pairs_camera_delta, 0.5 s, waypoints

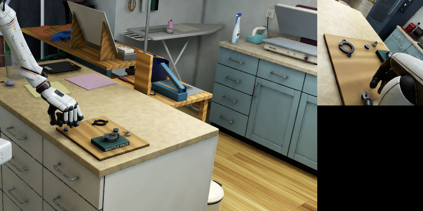R -404 97 1934, -3 93 36, 99 8 -12, 14, tips 25 41 155, 25 92 156, 9 61 105, -14 57 94, -30 55 84. Base. Camera 862, 10 -93 -36

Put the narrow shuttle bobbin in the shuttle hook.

position x=-1 y=+10 z=+6 rotation rx=+0.1 ry=-0.1 rz=-0.1 thumb thumb_x=+0 thumb_y=+0 thumb_z=-1 index index_x=+0 index_y=+0 index_z=+0 middle middle_x=+0 middle_y=+0 middle_z=+0 ring ring_x=+0 ring_y=+0 ring_z=+0 little little_x=+0 little_y=+1 little_z=-1 | base forward=+0 left=+0 turn_left=+0.0
